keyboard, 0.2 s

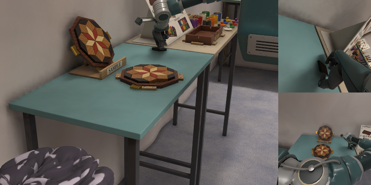R 100 470 1634, 19 98 4, -18 0 98, 19, tips 16 22 106, 17 70 107, 7 43 74, -10 40 66, -21 39 60. Base. Camera 479, 0 39 92, 100 -1 0

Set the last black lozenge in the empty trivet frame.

> f1 w1 x4 thumb 1 2 0 index 1 -4 0
